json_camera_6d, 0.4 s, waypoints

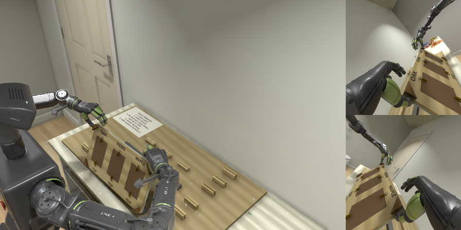R -93 193 1285, -19 33 93, -29 -92 27, 65, tips 11 4 124, 24 84 126, 6 84 125, -10 40 66, -21 39 59. L -349 46 1511, 56 78 26, -71 30 64, 66, tips 12 -3 124, 24 -84 125, 6 -84 125, -10 -40 66, -22 -39 60. Base. Camera 1977, -2 -82 -57
{"right": {"position": [-0.093, 0.193, 1.285], "rotation": [-0.938, 0.221, -0.268, -0.293, -0.918, 0.267], "gripper": 0.065, "thumb": [0.011, 0.004, 0.124], "index": [0.024, 0.084, 0.126], "middle": [0.006, 0.084, 0.125], "ring": [-0.010, 0.040, 0.066], "little": [-0.021, 0.039, 0.059]}, "left": {"position": [-0.349, 0.046, 1.511], "rotation": [-0.421, 0.545, -0.725, -0.710, 0.299, 0.637], "gripper": 0.066, "thumb": [0.012, -0.003, 0.124], "index": [0.024, -0.084, 0.125], "middle": [0.006, -0.084, 0.125], "ring": [-0.010, -0.040, 0.066], "little": [-0.022, -0.039, 0.060]}, "base": [0.000, 0.000, 0.000]}

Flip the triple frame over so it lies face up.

{"right": {"position": [-0.132, 0.190, 1.248], "rotation": [-0.935, 0.214, -0.282, -0.286, -0.926, 0.247], "gripper": 0.052, "thumb": [0.027, 0.034, 0.121], "index": [0.024, 0.083, 0.126], "middle": [0.006, 0.085, 0.125], "ring": [-0.010, 0.040, 0.066], "little": [-0.021, 0.039, 0.060]}, "left": {"position": [-0.377, 0.050, 1.465], "rotation": [-0.428, 0.527, -0.734, -0.700, 0.320, 0.638], "gripper": 0.052, "thumb": [0.027, -0.037, 0.120], "index": [0.024, -0.084, 0.125], "middle": [0.006, -0.084, 0.126], "ring": [-0.010, -0.040, 0.066], "little": [-0.021, -0.039, 0.060]}, "base": [0.000, 0.000, 0.000]}
